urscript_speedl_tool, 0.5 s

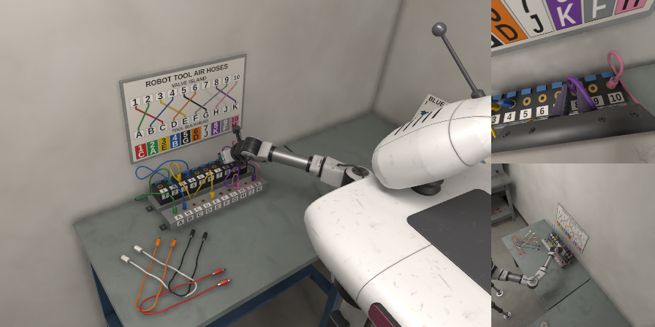R -32 904 1251, -44 65 62, 81 -1 58, 14. Base. Camera 1025, 3 60 80, 100 -6 0

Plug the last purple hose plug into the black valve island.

speedl(in_tool([-0.013, 0.000, 0.011, 0.00, 0.00, 0.00]), a=5)
rq_move(254)
set_base([0.000, 0.000, 0.000])
